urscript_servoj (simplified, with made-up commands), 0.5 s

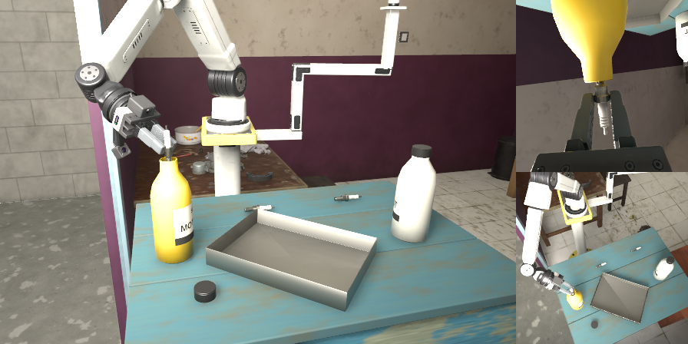R joints 33 34 97 70 68 -125, 613 -134 215, 55 68 -49, -78 63 0, 17. Camera 1285 -56 405, -93 12 -34, 12 99 1
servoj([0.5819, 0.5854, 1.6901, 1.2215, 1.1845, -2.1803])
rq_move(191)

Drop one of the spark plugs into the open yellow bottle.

servoj([0.5818, 0.5968, 1.6919, 1.2264, 1.1803, -2.1934])
rq_move(96)
